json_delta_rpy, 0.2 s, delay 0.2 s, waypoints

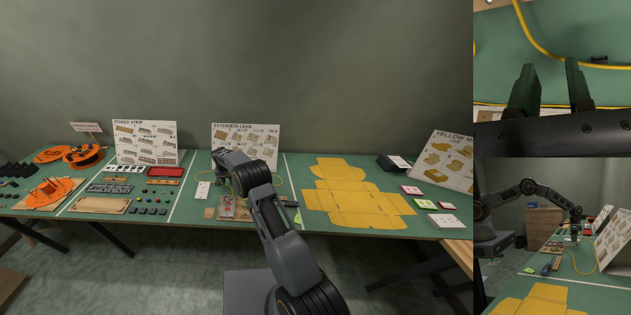R 611 179 63, -3 -16 -99, 12 98 -17, 30. Base. Camera 24 162 745, 75 -4 -65, -6 -100 0

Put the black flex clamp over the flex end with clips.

{"arm": {"position": {"x": 30.9, "y": 36.8, "z": -5.5}, "rotation": {"roll": 7.9, "pitch": -1.0, "yaw": 0.4}}, "base": {"forward": 0.3, "left": 0.0, "turn_left": 0.0}}
